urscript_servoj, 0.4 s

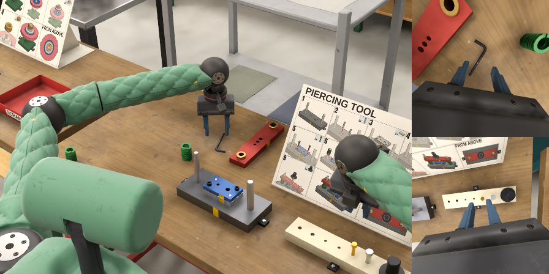R joints 98 64 -79 130 -93 95 69, 627 -274 181, 30 -1 -95, -5 -100 0, 26. L joints 91 42 -88 84 -88 93 -107, 895 268 47, -3 -2 -100, -51 86 0, 50. Torso joints 543. Camera -406 -550 1149, 67 45 -59, 52 -85 -4
servoj([1.7065, 1.1103, -1.3760, 2.2738, -1.6187, 1.6580, 1.1982]) # right
rq_move(194) # right
servoj([1.5826, 0.7387, -1.5310, 1.4708, -1.5392, 1.6178, -1.8756]) # left
rq_move(139) # left
set_torso([0.543])

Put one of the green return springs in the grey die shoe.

servoj([1.6995, 1.1123, -1.3804, 2.2772, -1.6275, 1.6518, 1.1995]) # right
servoj([1.5769, 0.8142, -1.4893, 1.5417, -1.4574, 1.5907, -1.1318]) # left
set_torso([0.549])
